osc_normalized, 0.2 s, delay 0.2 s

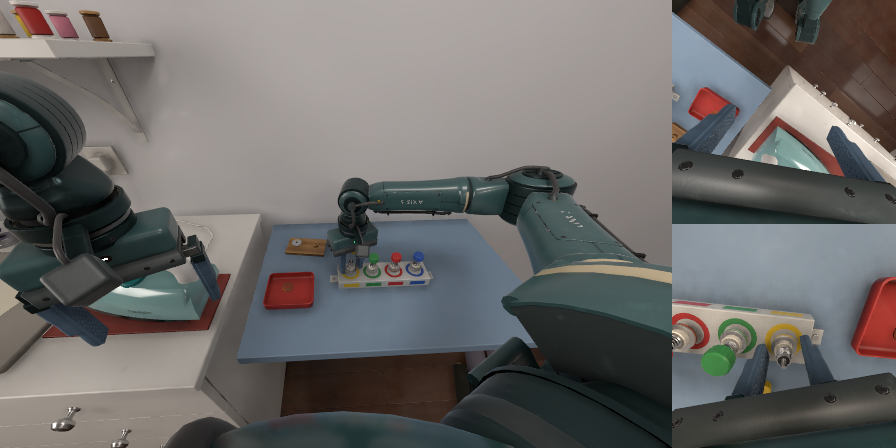R 437 -265 53, 0 -1 -100, 11 99 -1, 38. L 343 75 247, 0 0 -100, 0 100 0, 110. Base. Camera 106 -41 494, 70 -38 -61, -48 -88 0

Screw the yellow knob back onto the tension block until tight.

[0.009, -0.005, 0.172, 0.000, 0.000, 0.000, 0.30, 0.000, 0.000, 0.000, 0.000, 0.000, 0.000, -1.00, 0.000, 0.000, 0.000]
